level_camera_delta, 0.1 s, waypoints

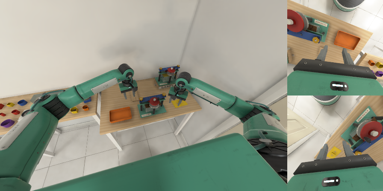R 222 551 417, 1 100 0, -90 1 43, 50. L -99 522 453, 0 100 0, -92 0 -39, 50. Base. Camera 1586, 0 75 66, 100 0 0

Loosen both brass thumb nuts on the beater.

R495495510500544500500 L550510520501487500500 B500500500
